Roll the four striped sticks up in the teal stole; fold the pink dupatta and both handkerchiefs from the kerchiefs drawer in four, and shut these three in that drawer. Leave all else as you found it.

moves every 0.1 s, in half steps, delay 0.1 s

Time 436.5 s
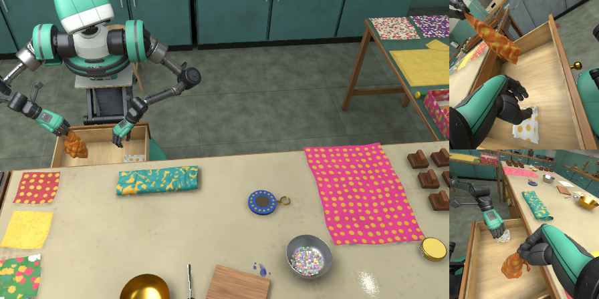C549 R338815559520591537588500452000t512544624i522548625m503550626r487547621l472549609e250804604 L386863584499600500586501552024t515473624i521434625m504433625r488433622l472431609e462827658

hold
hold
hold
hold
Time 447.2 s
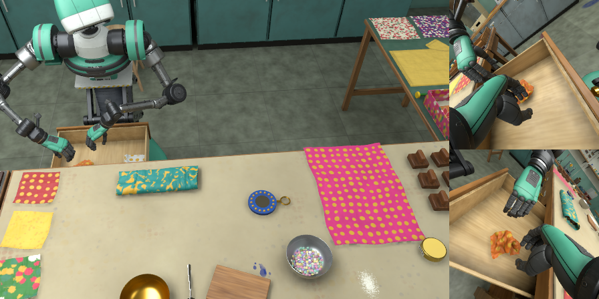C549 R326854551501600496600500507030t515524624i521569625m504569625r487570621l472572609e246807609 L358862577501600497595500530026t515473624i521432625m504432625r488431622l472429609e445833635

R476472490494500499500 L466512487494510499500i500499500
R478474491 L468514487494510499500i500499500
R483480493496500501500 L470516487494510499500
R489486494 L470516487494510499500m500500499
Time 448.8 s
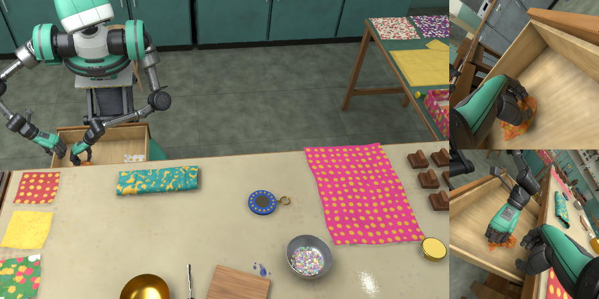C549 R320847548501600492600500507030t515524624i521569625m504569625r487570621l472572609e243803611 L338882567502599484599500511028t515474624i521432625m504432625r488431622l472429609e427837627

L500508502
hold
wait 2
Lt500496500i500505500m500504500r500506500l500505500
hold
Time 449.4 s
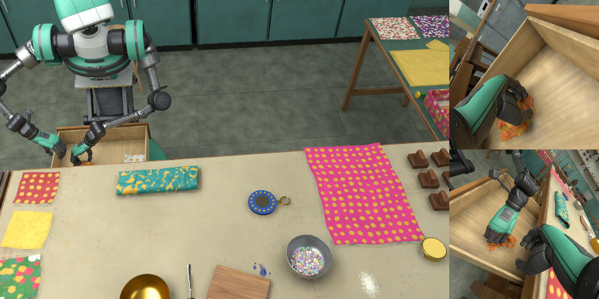C549 R320847548501600492600500507030t515524624i521569625m504569625r487570621l472572609e243803611 L338884568502599483599500511028t515475624i521432625m504432625r488431622l472429609e427838628

Lt500496500i500505500m500504500r500506500l500505500
Lt500496500i500505500m500504500r500506500l501505500
Li500505500m500504500r500506500l501505500
Lt500497500i500506500m500504500r500506500l500505500
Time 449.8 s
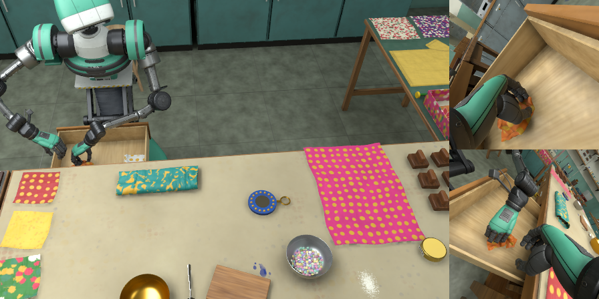C549 R320847548501600492600500507030t515524624i521569625m504569625r487570621l472572609e243803611 L338884568502599483599500511018t515470624i521438626m504437625r488439622l472435609e427838628

Lt500496500i500506500m500504500r500506500l500505500
Lt500496500i500506500m500504500r500506500l500505500
Lt500496500i500506499m500504500r500506499l500505500
Lt500496500i500506499m500504500r500506499l500505500
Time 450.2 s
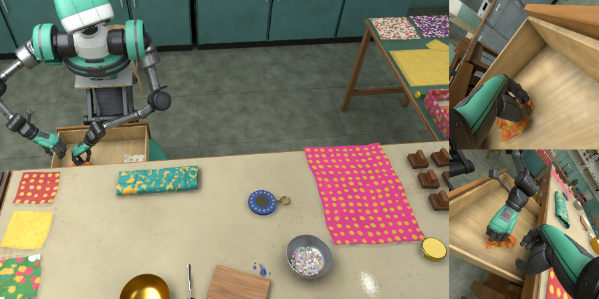C549 R320847548501600492600500507030t515524624i521569625m504569625r487570621l472572609e243803611 L338884568501599483599500511008t515466624i521445626m504442625r488446622l472442609e427838628

Lt500495500i500506499m500505500r500505500l500505500
Lt500495500m500505500l500505500
Lt500494500i500505499m500505500l500505500
Lt500493500m500505500
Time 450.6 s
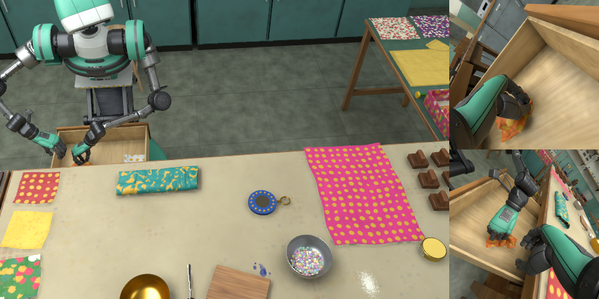C549 R320847548501600492600500507030t515524624i521569625m504569625r487570621l472572609e243803611 L338884568502599484599500511000t514463625i521449626m504447625r488453622l472448609e427838628

Lt501492499m500505500
Lt501492498m500501500
Lt502487496i499507498m500502499
Lt502484495i499509497m500502498
hold
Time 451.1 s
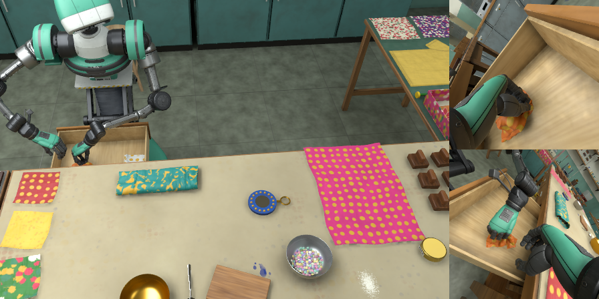C549 R320847548501600492600500507030t515524624i521569625m504569625r487570621l472572609e243803611 L338884568502599483599500511000t514461626i522449626m504452626r488453622l472451609e427838628

hold
hold
hold
hold
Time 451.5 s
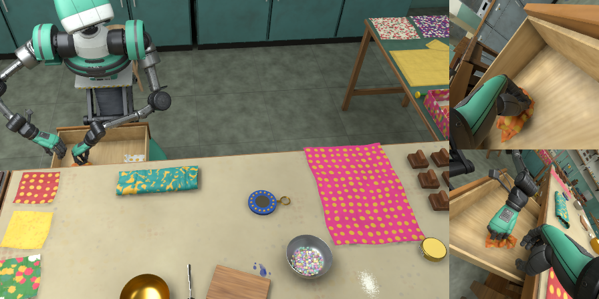C549 R320847548501600492600500507030t515524624i521569625m504569625r487570621l472572609e243803611 L338884567502599484599500511000t513457625i522453624m504451625r488453622l472451609e427838628

hold
hold
L500500500
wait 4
L503500506
L506500511
L511500518502500500500
L514498526504500499500
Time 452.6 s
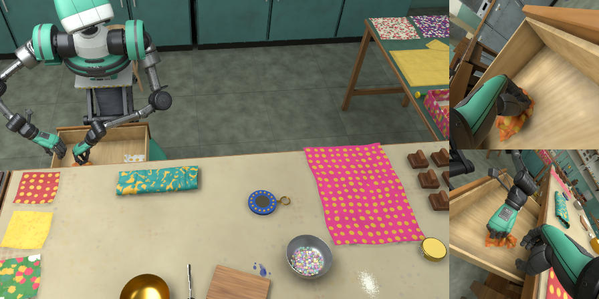C549 R320847548501600492600500507030t515524624i521569625m504569625r487570621l472572609e243803611 L339884569502599484599500511000t512457625i522453624m504451625r488453622l472451609e428838628

L517500530504500501500
L519500531504500501500
L519500531
L517500532504500499500
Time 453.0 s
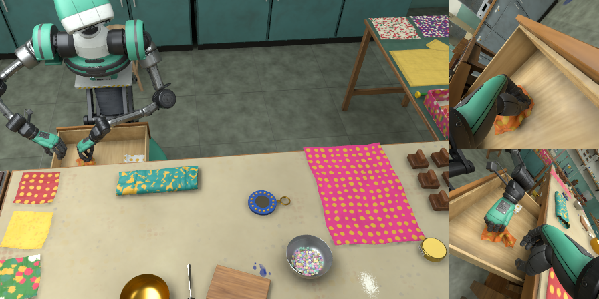C549 R320847548501600492600500507030t515524624i521569625m504569625r487570621l472572609e243803611 L343884575501599486599501511000t512457625i522453624m504450625r488453622l472451609e432838632

L517500532506500499500
L517498530506502501500
L517496530506500501500
L517490528506500501500
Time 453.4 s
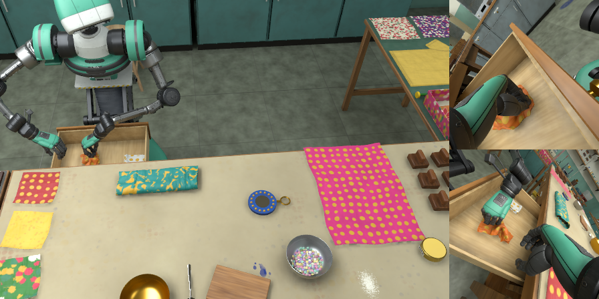C549 R320847548501600492600500507030t515524624i521569625m504569625r487570621l472572609e243803611 L347884582501599490599500511000t512457625i522453624m504450625r488453622l472451609e437838636

L516484524508500501500
L516484522508500501500
L511486518506500501500
L506490513506500499500
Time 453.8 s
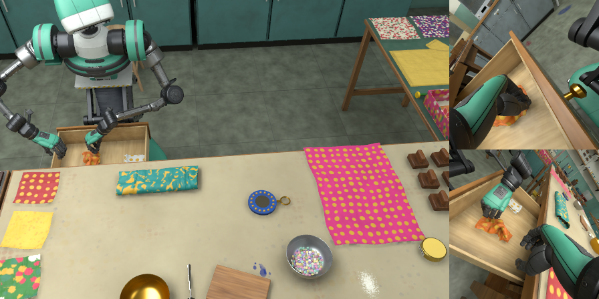C549 R320847548501600492600500507030t515524624i521569625m504569625r487570621l472572609e243803611 L350881588500600495599500511000t512457625i522453624m504450625r488453622l472451609e441837639

L503494506504500499500
Lt503500500i499499501m500499500r500498500l500499500
Li499496501r500496500l500496500
hold
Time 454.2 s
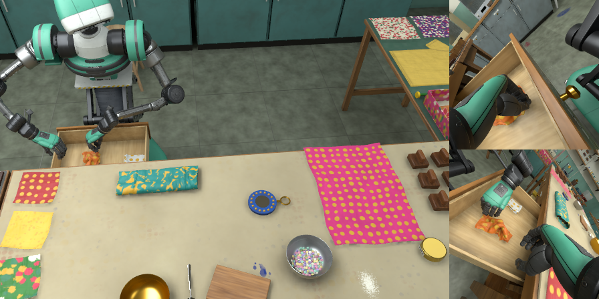C549 R320847548501600492600500507030t515524624i521569625m504569625r487570621l472572609e243803611 L351880589500600497599500511000t513458625i522452625m504450626r488452622l472451609e442837639

Lt503494498i499501499m500501499
Lt502496499i500501500
Lt502496499i500502500
hold
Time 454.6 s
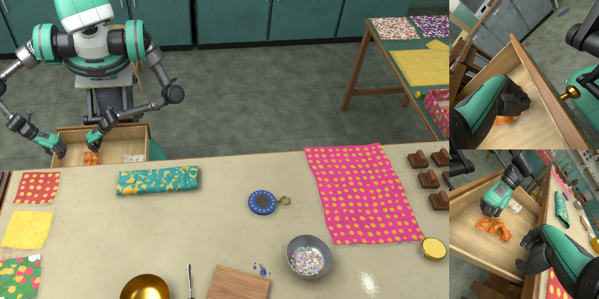C549 R320847548501600492600500507030t515524624i521569625m504569625r487570621l472572609e243803611 L351880589500600497599500511000t513457624i521449626m504449625r488449622l472448609e442837639

Lt502497499
Lt502498499i500501499
hold
Lt502497499
Lt502495499i500502500
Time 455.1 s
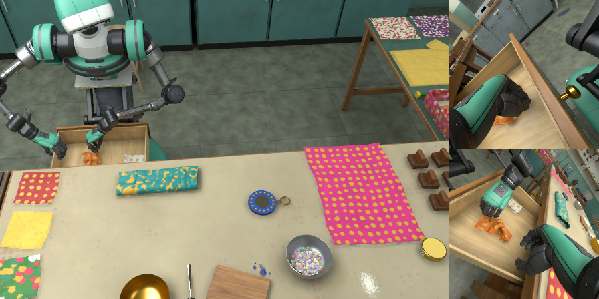C549 R320847548501600492600500507030t515524624i521569625m504569625r487570621l472572609e243803611 L351880589500600497599500511000t513458624i521449625m504449625r488449622l472448609e442837639

hold
R498500500 Lt502501499i500498500m500497500r500496500l500496500
R494500501 Lt501511500i500489500m500492500r500489500l499490501
R490500502 Lt501518500i500484500m499481502r500485500l500484500
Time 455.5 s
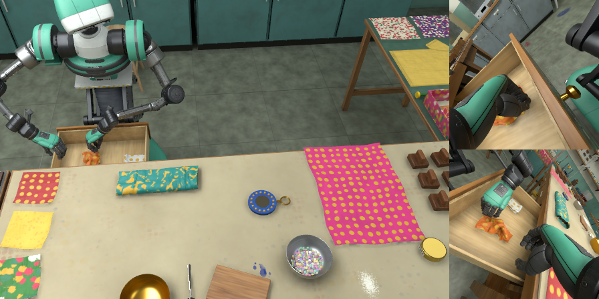C549 R320847548501600492600500507030t515524624i521569625m504569625r487570621l472572609e243803611 L351880589500600497599500511000t513458624i522449626m504448625r488447622l472445609e442837639

R486500502 Lt501516500i500483499m500485500r500490499
R484500503 Lr500491500
R484498503 Li499496500l501495500
R486498500 L502492500
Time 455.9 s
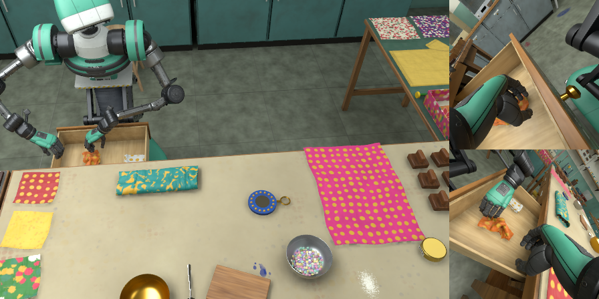C549 R317847549501600491600500507030t515524624i521569625m504569625r487570621l472572609e242802612 L351880589500600497599500511029t515475624i522431625m503431625r488433621l472431609e442837639

R486500500 L504484499
R488500502 L506470499
R492498501 L508460497
L508456487500502500500
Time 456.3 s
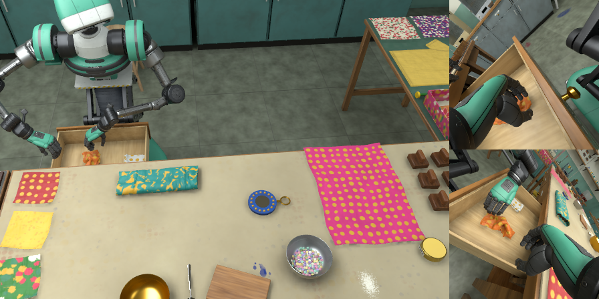C549 R314847549501600491600500507030t515524624i521569625m504569625r487570621l472572609e240801614 L352875589500600497599500511030t515476624i521431626m504431625r488431622l473428609e443836639

L509458478500504500500
L509462470500506500500
R500500500 L510466462498508500500
L508474458498510500500
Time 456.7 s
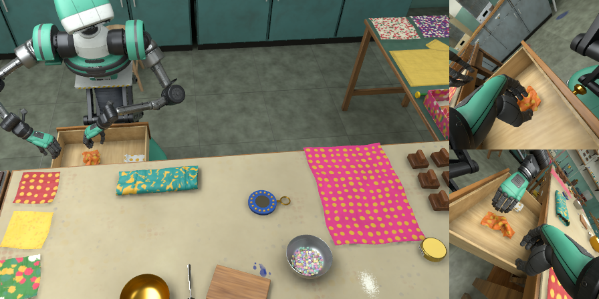C549 R314847549501600492600500507030t515524624i521569625m504569625r487570621l472572609e240801614 L353867583500600496600500508030t515476624i521431626m504431625r488431622l473428609e444834634

L507480454498510500500
L507488452498508500500
L504496451498508498500
L502500449498508498500
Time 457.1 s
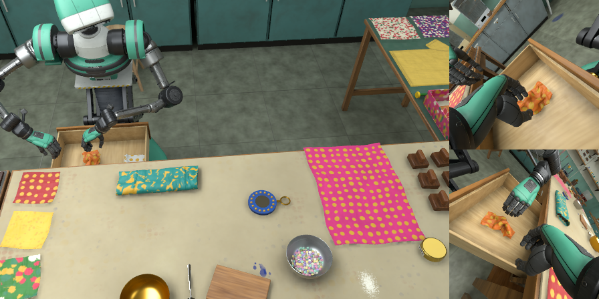C549 R314847549501600492600500507030t515524624i521569625m504569625r487570621l472572609e240801614 L355863573500600495600500501030t515476624i521431626m504431625r488431622l473428609e441831627

L500502449496506501500
L498504452496506501500
L497504456496506501500
L497504466498504500500
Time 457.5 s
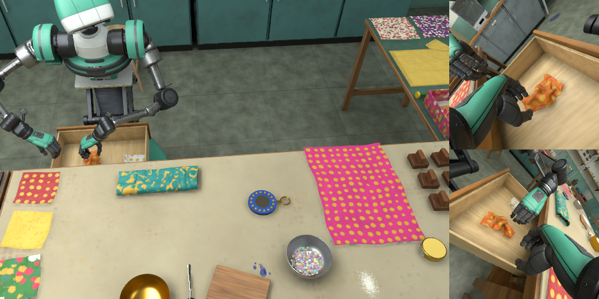C549 R314847549500600492600500507030t515524624i521569625m504569625r487570621l472572609e240801614 L355864562499600493600500496030t515476624i521431626m504431625r488431622l473428609e436829621

L498504476498504500500
L498502488
hold
hold
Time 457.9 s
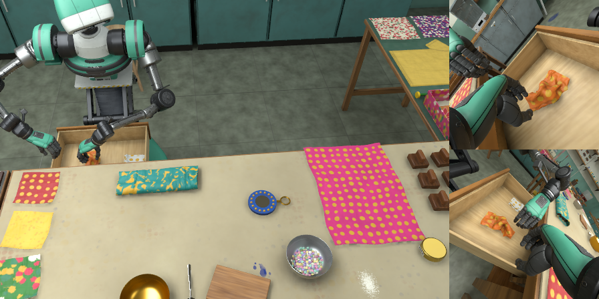C549 R314847549501600492600500507030t515524624i521569625m504569625r487570621l472572609e240801614 L354864558499600492600500493030t515476624i521431626m504431625r488431622l473428609e433828618

L496500499
L489504496500504500500
L483506493500508500500
L476510492500510500500
L474514492500510500500
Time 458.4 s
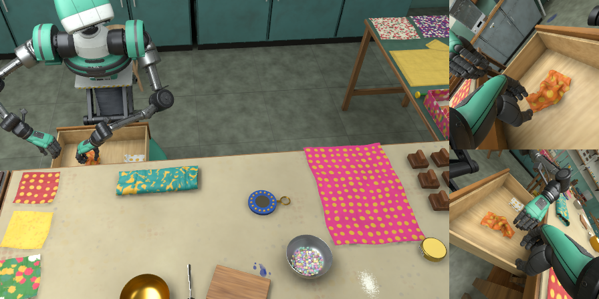C549 R314847549501600492600500507030t515524624i521569625m504569625r487570621l472572609e240801614 L352865557499600492600500490030t515476624i521431626m504431625r488431622l473428609e431827617

L472516492500510500500
L474518492498508500500
L476522492498508500500
L481526493500508500500
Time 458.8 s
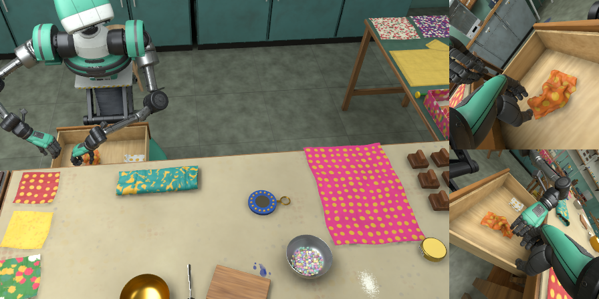C549 R314847549501600492600500507030t515524624i521569625m504569625r487570621l472572609e240801614 L346869555498600492599500483030t515476624i521431626m504431625r488430622l473428609e425827614

L485528494500508500500
L491530497
L492530499500504500500
L496532499
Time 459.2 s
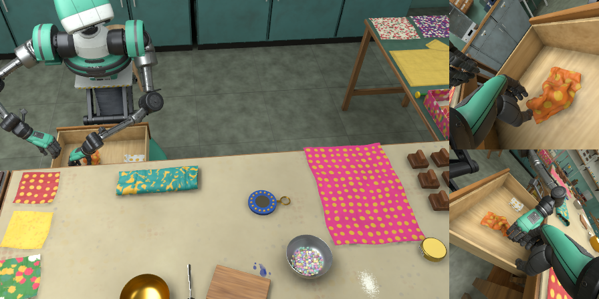C549 R314847549501600492600500507030t515524624i521569625m504569625r487570621l472572609e240801614 L343875554498600492598500478030t515476624i521431626m504431625r488430622l473428609e420827613

L496530499498502500500
L498524500
L500514500
L500506500
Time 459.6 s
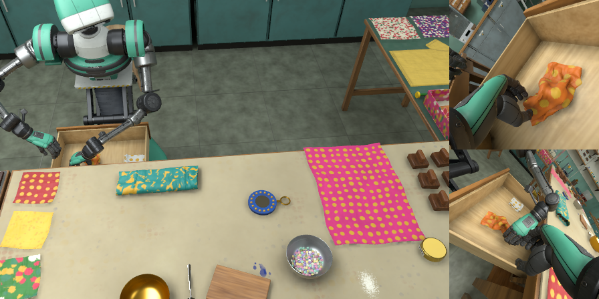C549 R314847549501600492600500507030t515524624i521569625m504569625r487570621l472572609e240801614 L342881553498600492597500476030t515476624i521431626m504431625r488430622l473428609e417828613

hold
hold
hold
Lt500496500i500506499m500504500r500505500l500505500
hold
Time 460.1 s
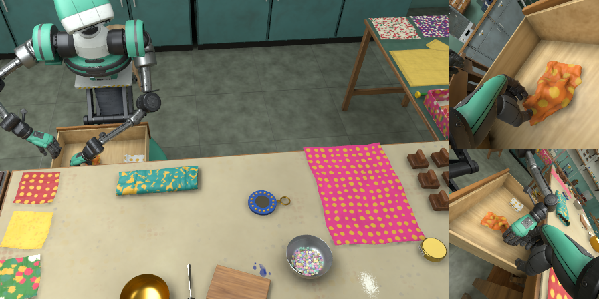C549 R314847549501600492600500507030t515524624i521569625m504569625r487570621l472572609e240801614 L342882553498600492597500477030t515476624i521431626m504431625r488431622l473428609e417829613

Lt500496500i500505500m500505500r500506500l500505500
Lt500497500i500503500m500505500r500506500l500505500
Lt500497500i500504500m500505500r500506500l500506500
Lt500497500i500505500m500505500r500506500l500506500
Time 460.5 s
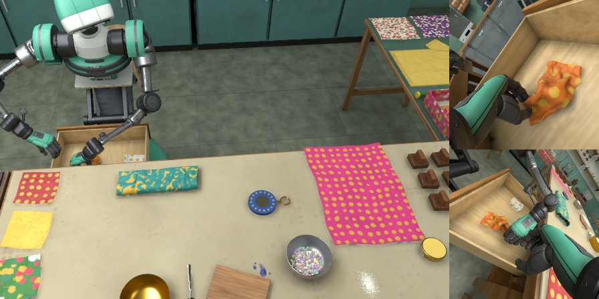C549 R314847549501600492600500507030t515524624i521569625m504569625r487570621l472572609e240801614 L342882553498600492597500477018t515471624i521438625m504438625r487439622l472435610e417829613

Lt500497500m500505500r500506500l500506500
Lt500497500i500504500m500505500r500506500l500506500
Lt500496500i500505500m500505500r500506500l500506500
Lt500496500i500505500m500505500r500506500l500506500
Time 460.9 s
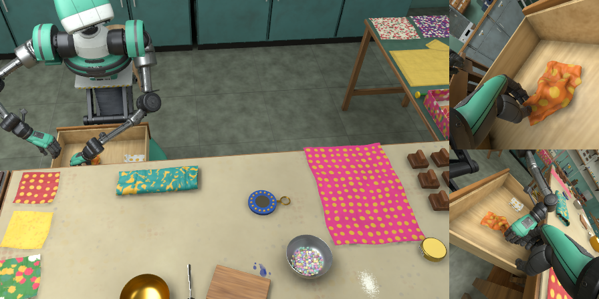C549 R314847549501600492600500507030t515524624i521569625m504569625r487570621l472572609e240801614 L342882553498600492597500477009t515468624i521443625m504444625r487446622l472443610e417829613

Lt500496500i500505500m500505500r500506500l500506500
Lt500496500i500505500m500505500l500505499
Lt500496500i500505499m500505500
Lt500495500i500505499
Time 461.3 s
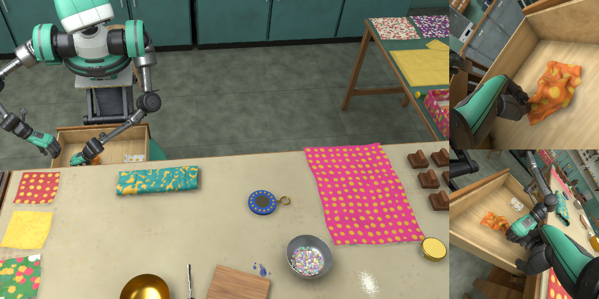C549 R314847549501600492600500507030t515524624i521569625m504569625r487570621l472572609e240801614 L342882553498600492597500477000t515463624i521448626m503450626r487453622l472451609e417829613

Lt500494500
Lt500493500
Lt501492497i500505498m501503498
Lt501486495i499509497m501505498
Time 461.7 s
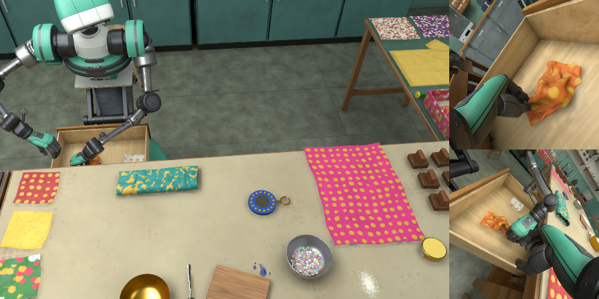C549 R314847549501600492600500507030t515524624i521569625m504569625r487570621l472572609e240801614 L342882553498600492597500477000t515462626i521449626m503451626r487453622l472451609e417829613

Lt502482493i499511496m501506497
hold
hold
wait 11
L502494500
